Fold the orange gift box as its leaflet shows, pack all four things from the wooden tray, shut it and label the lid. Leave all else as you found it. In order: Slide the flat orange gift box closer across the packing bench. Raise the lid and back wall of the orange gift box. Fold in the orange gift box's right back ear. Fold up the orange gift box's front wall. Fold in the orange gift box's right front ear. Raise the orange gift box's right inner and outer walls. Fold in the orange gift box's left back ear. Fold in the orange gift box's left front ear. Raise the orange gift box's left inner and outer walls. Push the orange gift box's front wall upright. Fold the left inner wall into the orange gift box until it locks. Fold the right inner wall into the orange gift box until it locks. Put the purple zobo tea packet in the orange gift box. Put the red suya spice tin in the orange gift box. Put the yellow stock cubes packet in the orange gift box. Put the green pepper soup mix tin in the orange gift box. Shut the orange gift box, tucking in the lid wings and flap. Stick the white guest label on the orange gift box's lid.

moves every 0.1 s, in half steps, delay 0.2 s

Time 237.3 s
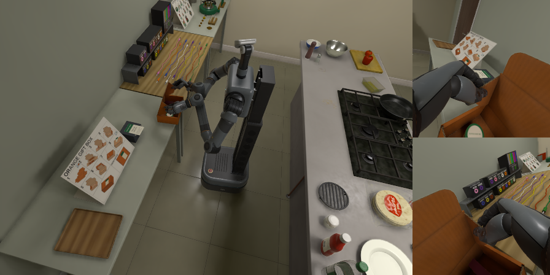C552 R454785594414548485477489597000t523541622i524556625m506552624r487556619e538793652 L449786541419547535545511589000t520454622i525439627m506440621r487448620e527802471

Lt502476487
hold
Le476480484
Le450460469
R498502491 Le442448465
Le443444470
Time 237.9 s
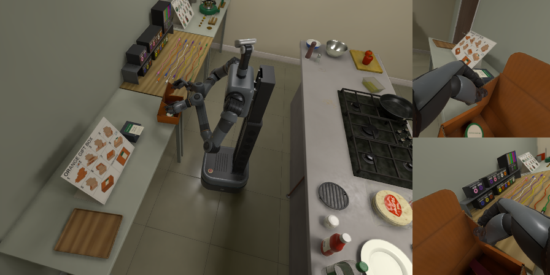C552 R454785594413548485477489597000t524541622i524556625m506552624r487556619e538793651 L449786542419548535545511589000t521454622i525439627m506440621r487448620e525800470

Le448442476
L499502514502498499500
L500502521503492497500
L502502521503494497500
hold
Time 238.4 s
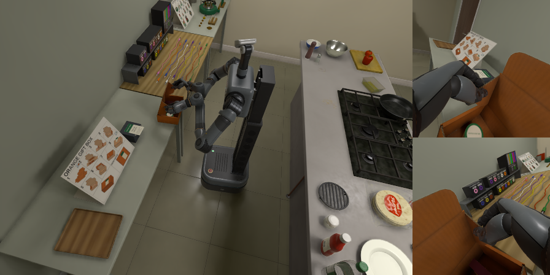C552 R454785593413548486477488597000t524541622i524556625m506552623r487556619e538793651 L449786542418547533542510590000t521454622i525439627m506440621r487448620e512790467

hold
hold
hold
hold
R508512491501494504500e520512499 L509510508498504504500e517514501
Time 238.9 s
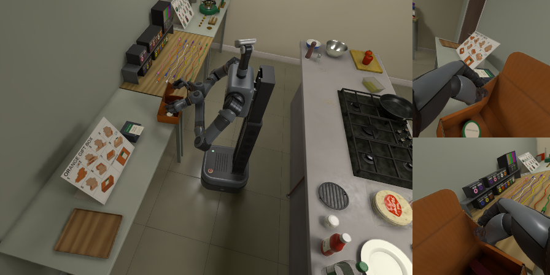C552 R454785594413548486478489597000t524541622i524557625m506552624r487556619e538793651 L449786544417547531539508592000t521455622i525439627m506440621r487448620e511791469

R517520489501494507500t500522489e537524495 L518520506499504508500t502475486e534526500
R519524489502494509500e540524495 L521524506499506508500e536524496
R515524490502496509500e534516497 L518522506501506507500e532518494
R514524491501496507500e531514497 L514522507501506507500e527514495
R511522491e529512497 L511522507500504506500e523512496
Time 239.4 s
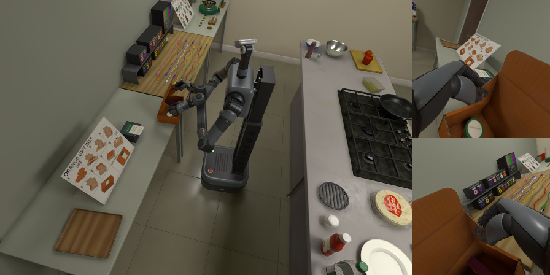C552 R457788593411543486478486596000t524541622i524557625m506552623r487556619e544797650 L453789543415542531538511592000t521455622i525439627m506440621r487448620e516795469

R506516492500494500500 L506516508e514508498
R499510493
hold
hold
R503518495500496503500e522510495 L504516505500506503500e520508496
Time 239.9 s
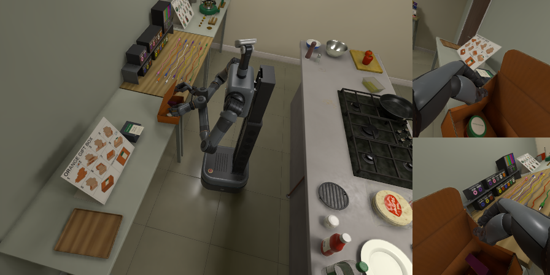C552 R459790593409539485478485596000t524541622i524557625m506552623r487556619e549799650 L455791543413538531537512592000t521455622i525439627m506440621r487448620e521797468

R510528497501496507500e539516493 L510526502500506506500e539516493
R513534497502496509500e536510499 L514530501501504507500e546520495
R510532497502496506500 L511530501501504507500e544516497
R506524498501496502500 L505522503t504474486e529510497
hold
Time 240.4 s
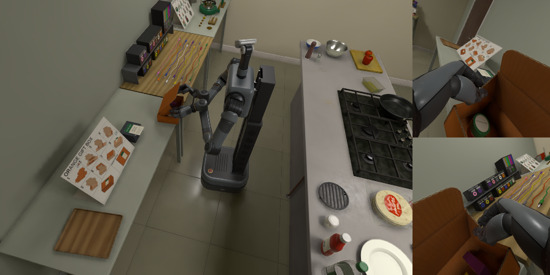C552 R462795593407533486479483596000t524541622i524556625m506551623r487556619e555801649 L457795542411532531537513592000t520455622i525439627m506440621r487448620e528800467

L498506507497504497500
hold
Rt501523488m500496498
Rt500516493i499486495m500497499
Rt500505498i500496499m500499500
Rt500499500i500501500m500501500r500501500
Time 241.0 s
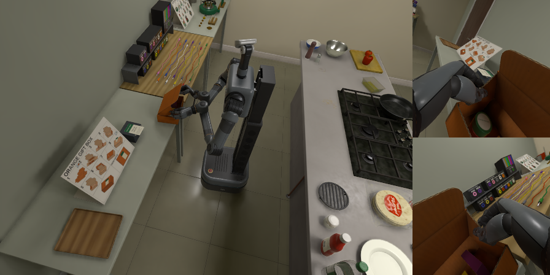C552 R462796593406532485479482596000t524540622i524556625m506551623r487556619e556801650 L458797542410531532537514592000t521455622i525440627m506440621r487448620e532802467

Rt500499500i500501500m500502500r500502500
Rt499498500i500501500m500503500r500503500 Lt505473485
Rt499498500i500501499m500503500r500503500
Rt498493500i500504499m500509500r499507501
Rt496487501i501510499m500512501r499511501
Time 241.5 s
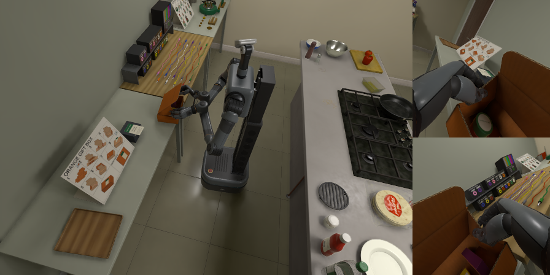C552 R462796593407532485478482596003t524538622i525560626m506554623r486558619e556801650 L458797542410531532537514592000t521456622i525440627m506440621r487448620e531802467

Rt495482501i502516498m500518501r499516501
Rt496481501i502521498m500519501r498518501
Rt497481500i502522498m500520500r499515501 Lt505472484i498525490
Rt498481500i501515500m500517500r499516501
Rt499481500i501512502m500517500r498519500
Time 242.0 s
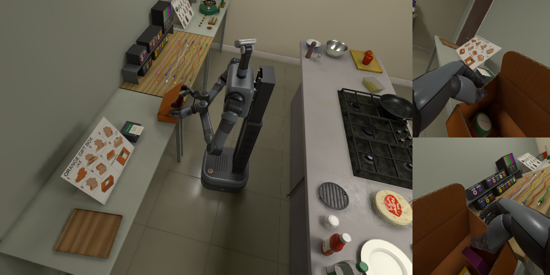C552 R462797593407533484478482596047t519517624i527582623m506577625r485579621e557801650 L458797543410531532538514592000t521456623i525441627m506440621r487448620e531802467

Rt500484500i501511502m500517500r498520500
Rt500486498i501510500m500516500
Ri501506499r499507499
Ri500503499
hold
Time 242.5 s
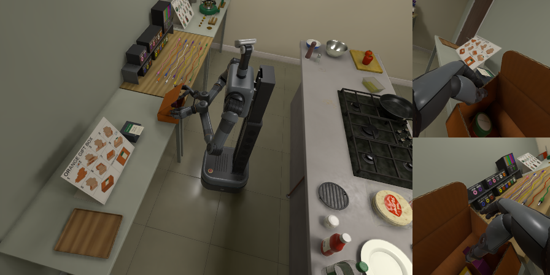C552 R462797593407533484477482596096t517489622i529605624m506606625r482606621e556801650 L458797543411531532538514592000t521456623i525441627m506440621r487448620e531802467

Rt500499500
hold
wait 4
R504502499 Lt506472483
R524506498
R543510501
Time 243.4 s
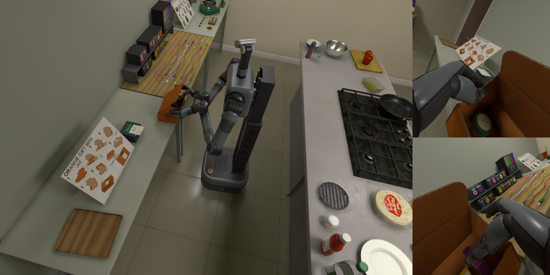C552 R462797593407533484477482596096t517487622i529606623m506607625r482607621e556801650 L458797543411531532538514592000t521456623i525441627m506440621r487448620e531802467

R549510506
R546508514e549496511
R534506531e559488521
R524504547e551474535 L500504500500500497500
R509498550502498499500 L498506501503496497500e510510512
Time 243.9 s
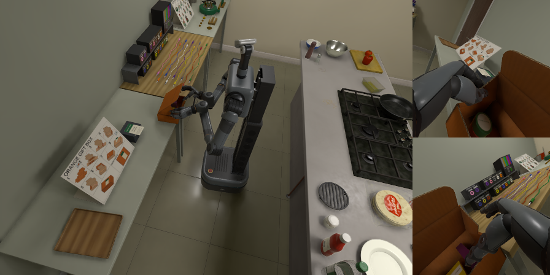C552 R472799594407533484477482596096t517487622i529606623m506607625r482607621e565801652 L458797543411531532538514592000t521456622i524441627m506440621r487448620e531802467

R489490546505496496500 L500506503507492496500e518518524
R463480539508492494500 L500506503509490495500e522520529
R436468536511488491500 L498506501509490495500
R410456539515484487500 L498506501509490495500e520520530
R393446541520480483500e440448540 L498506501509492495500
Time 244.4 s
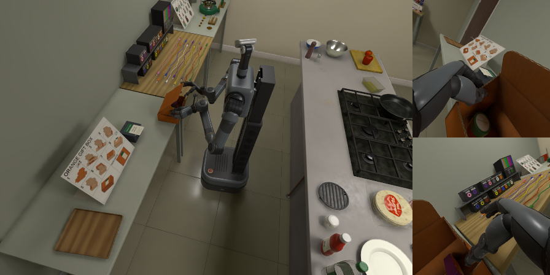C552 R472797606409536482473480594096t517487622i529606623m506607625r482607621e572792662 L458797543409529529533509594000t521456622i524442627m506440621r487448620e534805471

R385440534521472482500e433432541 L500506500505494496500
R386438520522462479500t501503501e431422540 Le511504507
R395438497523454475500t501502501e431416533 L499506498500502497500
R408440475524446472500e426408524
R428444456524444469500t500499500
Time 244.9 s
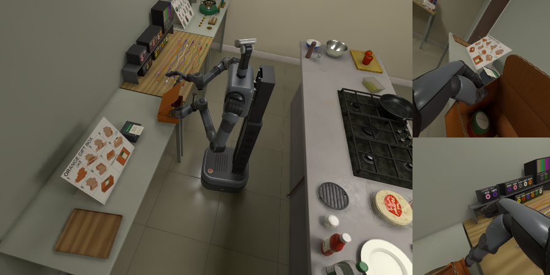C552 R444784614422554469448471580096t517487622i529606623m506607625r482607621e556776673 L458797543407529524526503597000t521456622i524442627m506440621r487448620e538808477

R448452439525446468500 Lt507471484i498522491
R471458417529444463500
R493464399533446459500
R518472385535454455500
R541480379535462449500
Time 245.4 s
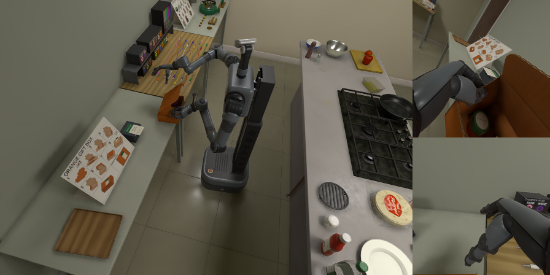C552 R429770597468584455407481531096t517487622i529606623m506607625r482607621e529749673 L458797543407528524526502597000t521456622i524442627m506440621r487448620e538808477

R561486380537470448500
R569492389535478449500e407446403 Le502502499
R562496409532484457500e428450406
R547500429525488468500e450458422 L498506501e500500500
R527510454516494479500e469476445
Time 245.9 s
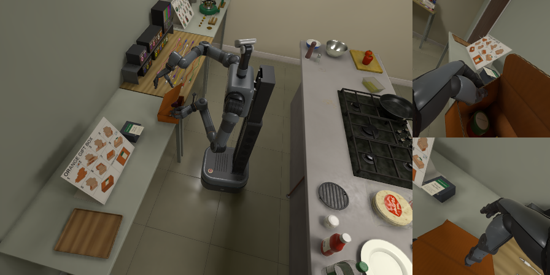C552 R442767570517597480402518503096t517487622i529606623m506607625r482607621e507737655 L458797543407528525526502596000t521456622i524442627m506440621r487448620e538808477

R509520474508496485500e481492461
R495536488
R490540498
R500538500500500503500
R514534498501500504500
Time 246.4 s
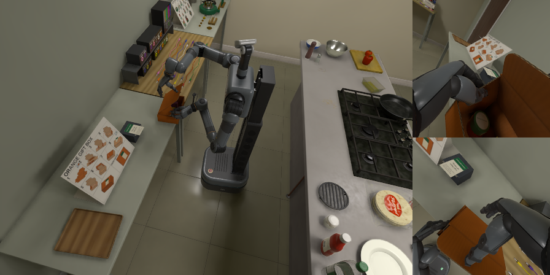C552 R449771559536593496407536501096t517487622i529606623m506607625r482607621e499732641 L458797543407528525526502596000t521455622i524442627m506440621r487448620e538809477

R524536498501500510500
R524540498503500516500
R518542500503500519500t500503501 Lt508471483
R513540500503500519500
R516528500502500514500t499507502
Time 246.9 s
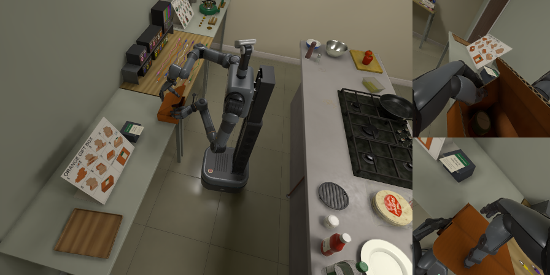C552 R452781558530595497405530501096t518483620i529606623m506607625r482607621e500737643 L458798543408529525527502596000t521456622i524442627m506440622r487448620e538809477

R521512498
R524500498500500500500t499506502
R526492499499500496500
R518484500499500490500t498502501
R511480504498498486500
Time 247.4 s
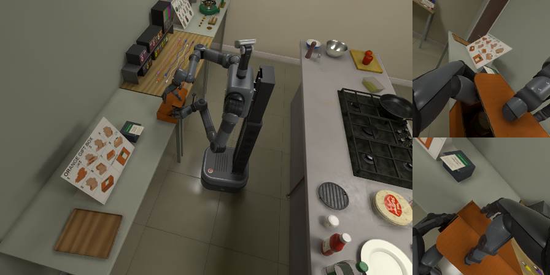C552 R456785558522597498403522502096t518489622i529606623m506607625r482607621e501739645 L458797543408529525527502596000t521455622i524442627m506440622r487448620e538809477

R507478502497498484500t496498499e500484500
R507478502498500486500t497497499
R504486502t498496499
hold
Rt500497499
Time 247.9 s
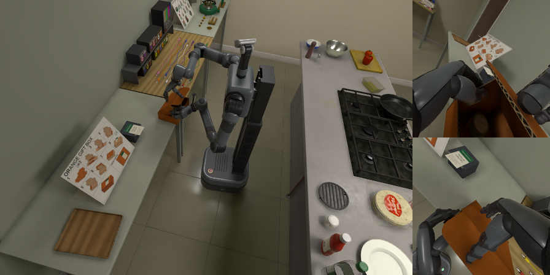C552 R460779558534594496406535501096t516490623i529606623m506607625r482607621e501736645 L458797543408529525527502596000t521455622i524442627m506439622r487448620e538808477

Rt501498500 Lt509471483
R501496502499498498500t502499500
R502482512
R503470529494496500500
R509474550485490497500
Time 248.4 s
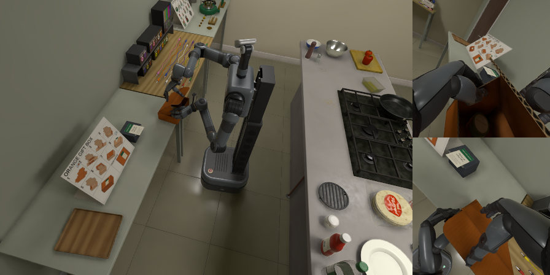C552 R461778558536593496407536500096t516487622i529606623m506607625r482607621e501735646 L458797543408529525527502596000t522455622i524442627m506439622r487448620e538808477

R514482572472482495500
R520482598462474493500
R526480617454468492500
R527480624451464492500
R527484621454464495500
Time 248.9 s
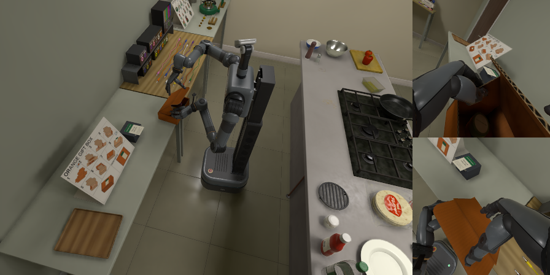C552 R464772573540590483409537481096t517487622i529606623m506607625r482607621e515738663 L458797543408529525527502596000t522455622i524442627m506439622r487448620e538808477

R529500609460462500500e594500546
R535522597468460509500
R541548589476458521500
R546566582481456530500
R548572572485456531500
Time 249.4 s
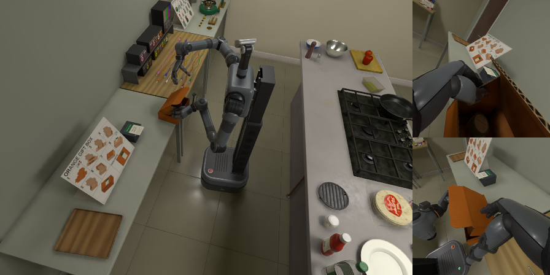C552 R473771603550580466424521439096t517487622i529606623m506607625r482607621e544740680 L458797543408529525527502596000t522455622i524442627m506439622r487448620e538808477

R549572558486460533500
R548570532487466532500
R552570506489474530500e541492505
R556574476489480530500e541490502
R561580454487484532500e540494500
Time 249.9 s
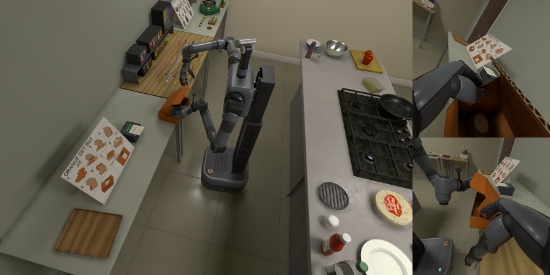C552 R485790620537588469450491414096t517487622i529606623m506607625r482607621e561740683 L458797543408529525527502596000t522455622i524442627m506439622r487448620e538808477

R562582443484488534500
R558580435480494535500
R543574427474510535500
R523564422466528534500
R508554420461540531500 Lt508471482i498521492m500502499
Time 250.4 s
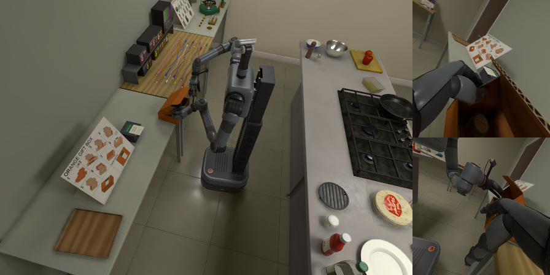C552 R500811608513590459468465412096t517487622i529606623m506607625r482607621e572742683 L458797543408529525527502596000t522455622i524442627m506439622r487448620e538808477

R501544423459544526500e594640447
R495532439467538520500
R491524458478528514500
R482514479488514508500
R473508496495506504500
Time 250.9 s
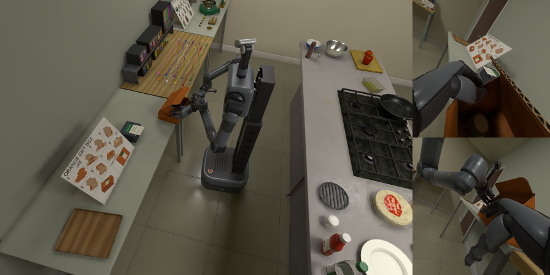C552 R501824587473571434457430443096t517487622i529606623m506607625r482607621e592771673 L458797543408529525527502596000t522454622i524441627m506439622r487448620e538808477

R471502506497500503500 L493502501500498497500
R475500511498496501500e483516496 L487502500500494497500e507508520
R472498510500494500500e479516497 L484500503500492500500e510512531
R469500513502492499500e473516499 L483502501500492500500e507512530
R466500513500492500500e467512502 L480502501500492500500e505510530
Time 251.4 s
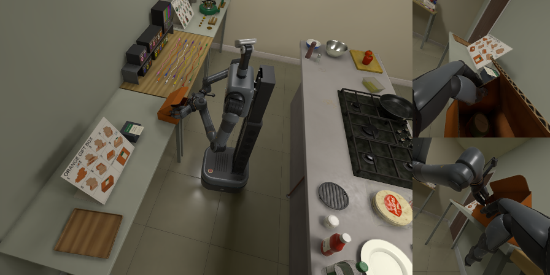C552 R495825585466565432458425450096t517487622i529606623m506607625r482607621e592780667 L457797543407530523525502597000t522454622i524441627m506439622r487448620e538809479

R466500513500492500500e466508503 L480502501500492497500e503508529
R472500510499494498500r500500501 L483502501500494497500e505506527
R481500508499494498500 L487502500502496499500e508506522
R494500502 L494502500500498500500
R506500498 L497502500
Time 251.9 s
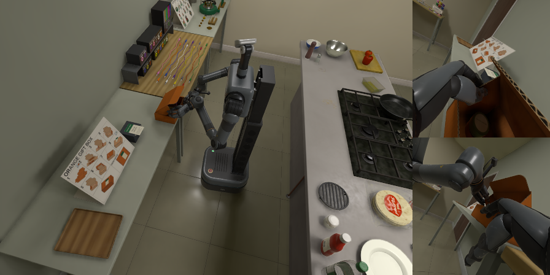C552 R487825588471565429461425447096t517487622i529606623m506607625r482607621e584784668 L452797544406530516518502598000t522454622i525441627m506439622r487448620e540811487

hold
Rr500500499
hold
hold
R510500499503498500500
R517496501506494498500
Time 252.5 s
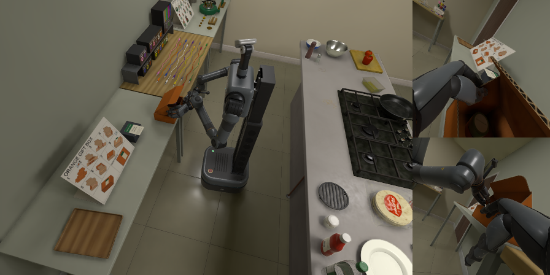C552 R487825589473565429462425446096t517487622i529606623m506607625r482607621e584784668 L451797544406529515517502599000t522454622i525441627m506439622r487448620e540811488

R511488517513486494500
R503480534521478490500
R497468558534464484500
R492456577544454478500
R482444584545458473500e415410535
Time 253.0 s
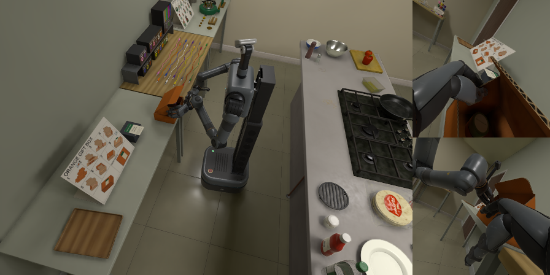C552 R490823592482572433465432436096t517487622i529606623m506607625r482607621e581776673 L451797544406529515517502599000t522454622i525441627m506439622r487448620e540811488

R469436578539470469500e422432519
R450426568531486469500e426456505
R437420559524502467500
R432420550520510468500
R434422540517514470500
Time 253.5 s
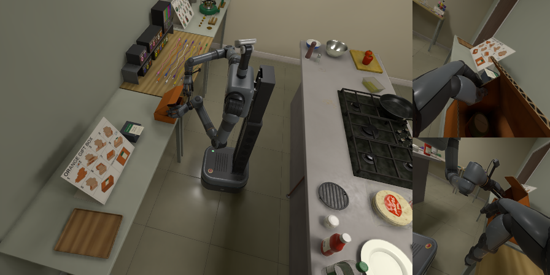C552 R485809614520591464477468408096t517487622i529606623m506607625r482607621e560756681 L451797544406529515517502599000t522454622i525441627m506439622r487448620e540811488

R440426519517518470500
R448432497515522471500
R453434469515528471500
R458432444518536469500
R459428427521542469500
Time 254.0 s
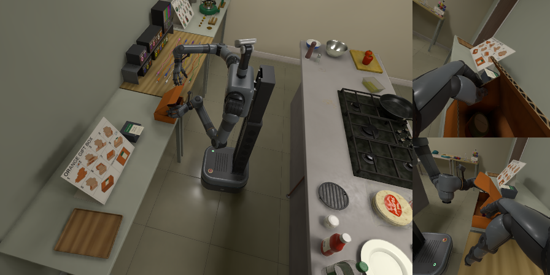C552 R469788622542587474458493410096t517487622i529606623m506607625r482607621e543751678 L451797544406529515517502599000t522454622i525441627m506439622r487448620e540811488

R460430416522546471500e448464479
R468446409525548477500e453460479
R480464405530548485500
R491482400534548497500
R497496398538548505500
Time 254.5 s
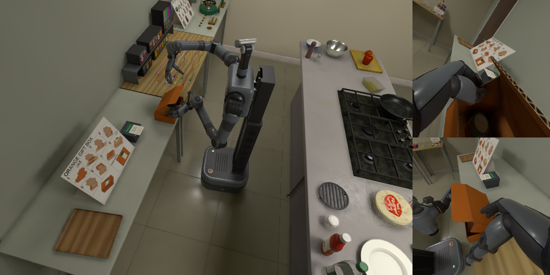C552 R459770603554579472429525434096t517487622i529606623m506607625r482607621e528743673 L451797544406529515517502599000t523454622i525441627m506439622r487448620e540811488

R502506397541546508500
R503510395541544508500
R503510401539542506500
R502510412535538507500
R500518432524528506500
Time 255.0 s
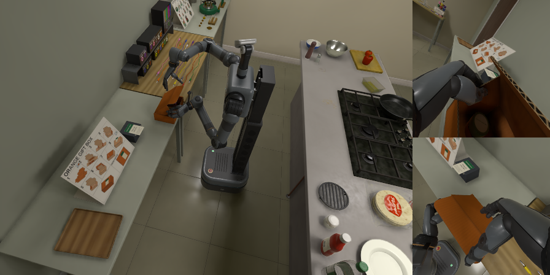C552 R458769573541590483409539487096t517487622i529606623m506607625r482607621e509733657 L451797544406529515516502599000t522454622i525441627m506439622r487448620e540812488

R500528453514516504500
R497538471507508502500
R496540483
R497526490 Lt507472483m500504499
hold
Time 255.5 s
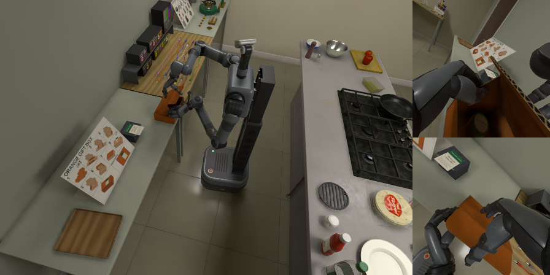C552 R457775559535593492407535511096t517487622i529606623m506607625r482607621e501732645 L451797543406529515517502599000t523454622i525441627m506439622r487448620e540812488

hold
hold
R500500500 Lt503485493i499511497m500502500
Lt500501500i500501500m500501500
Li500499500m500499500r500499500
Lt501501500i500498500m500498500r500498500
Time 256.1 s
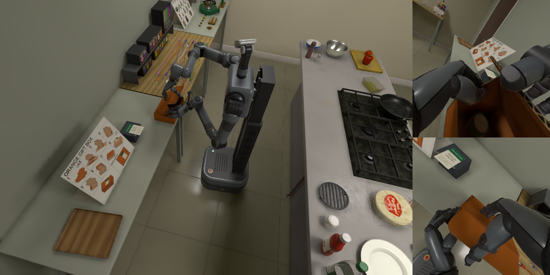C552 R457778558535593492407535511096t517487622i529606623m506607625r482607621e500734644 L451797543406529515517502599000t522454622i525440627m506438622r487448620e540812488

Lt501501500i500496500m500497500r500497500
Lt500502500m500497500r500496500
Lt498513501i501490499m500490501r499489500
Lt496519501i501488498m500484502r499484501
Lt496523501i501486498m500483502r498481501
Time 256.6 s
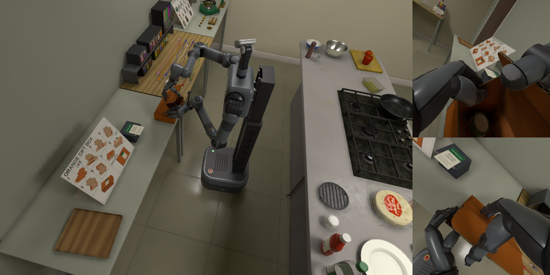C552 R457778558535593492407535511096t517487622i529606623m506607625r482607621e500734644 L451797544406530515517502599006t522458622i525436627m506435622r487444620e540812488

Lt497521500i501487498m500481501
Lt498520500i501486499m500481500r499486500
Lt499519500i501485500m500481500r499485500
Lt499518500i501485500m500485500r498481500
Lt500516499i501487500r498480500
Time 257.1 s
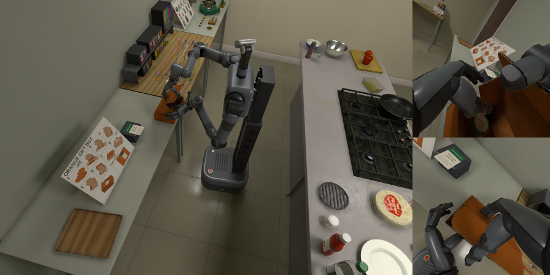C552 R457778558535593492407535511096t517487622i529606623m506607625r482607621e500734644 L451797544406530515517502599064t517490623i527414625m506405625r484419621e540812488

Lt500514498i501491499m500496500r499484499
Li501493499
hold
Lt500501500
Lr500499500
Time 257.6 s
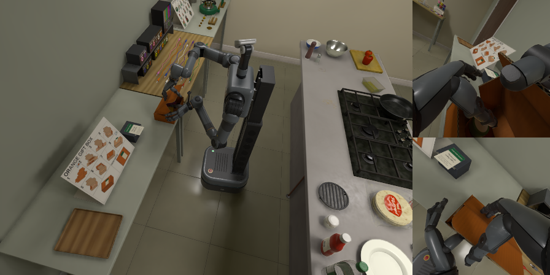C552 R457778558535593492407535511096t517487622i529606623m506607625r482607621e500734644 L451797544406530515517502599096t517513622i529396624m506393625r482394621e540812488

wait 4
Ri500499500m500500499
L513502497e516502500
L533508490e546506498
Rm500500501 L544510484e558504491
Ri500504499m500500501 L544510478e547500478
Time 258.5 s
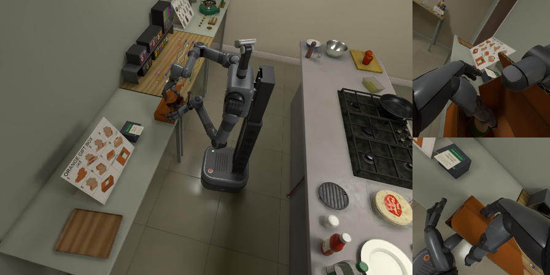C552 R457778558535593492407535511096t517487622i529603624m506607624r482607621e500734644 L452798543406530515517502599096t517513622i529394624m506393625r482393621e542812488

Ri501505498 L533508467e536496465
Ri501505498 L517508452e528490453
Ri500505498 L503504445495504494500
L493500448487510488500
L482492463476520481500
